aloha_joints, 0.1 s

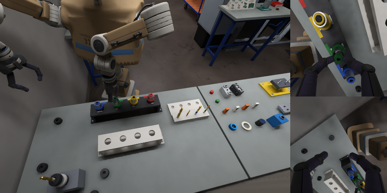R joints 135 16 -123 89 -74 43 -11, 416 -210 291, 0 0 -100, -97 23 0, 52, tips 0 -35 146, 0 34 146. L joints 121 13 -115 112 -62 20 7, 345 133 168, 1 0 -100, 100 -3 1, 16, tips 0 17 145, 0 -16 146. Torso joints 548. Base. Camera 719 351 738, -59 -8 -81, -17 99 2
[2.110, 0.223, -2.010, 1.963, -1.088, 0.343, 0.116, 0.13, 0.000, 0.017, 0.145, 0.000, -0.016, 0.146, 2.358, 0.288, -2.141, 1.546, -1.293, 0.743, -0.191, 0.42, 0.000, -0.035, 0.146, 0.000, 0.034, 0.146, 0.548, 0.000, 0.000, 0.000]

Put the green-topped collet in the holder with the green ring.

[2.087, 0.220, -2.021, 1.965, -1.081, 0.314, 0.118, 0.01, 0.000, 0.003, 0.140, 0.000, 0.004, 0.136, 2.358, 0.288, -2.141, 1.547, -1.293, 0.743, -0.191, 0.42, 0.000, -0.035, 0.146, 0.000, 0.034, 0.146, 0.548, 0.000, 0.000, -0.001]
